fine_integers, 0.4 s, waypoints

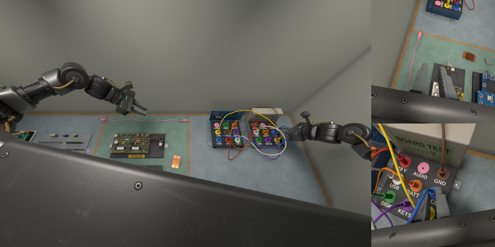R 554 -429 90, 42 39 -82, 68 -73 0, 12. L 450 288 213, 13 -63 -76, -98 -20 0, 21. Base. Head 12 60. Camera 115 13 760, 49 10 -87, 20 -98 0
55429,-42911,8951,-26035,-10292,-8270,1163,45023,28772,21349,20168,-16429,7372,2066,0,0,0,2017,10501

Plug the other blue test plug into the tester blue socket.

55629,-42798,7767,-26025,-10378,-8314,0,45027,28785,21344,20167,-16428,7372,2066,-24,0,9,2015,10500
